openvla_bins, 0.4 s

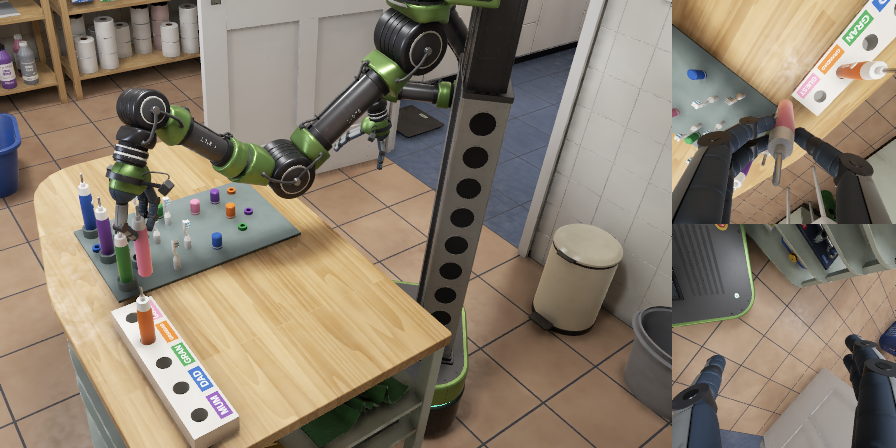R 73 -215 2069, -42 70 57, -90 -41 -16, 126, tips 0 -75 146, 12 74 147, -12 74 147. L -380 8 1270, -5 78 63, -35 58 -74, 18, tips 0 18 145, 12 -17 146, -12 -17 146. Base. Camera 1806, 6 -80 -59

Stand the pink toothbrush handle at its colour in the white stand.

128 128 128 128 128 128 255 128 128 128 128 128 128 128 128 128 118 167 102 129 116 119 5 128 128 128 128 128 128 128 128 128 128 128 128
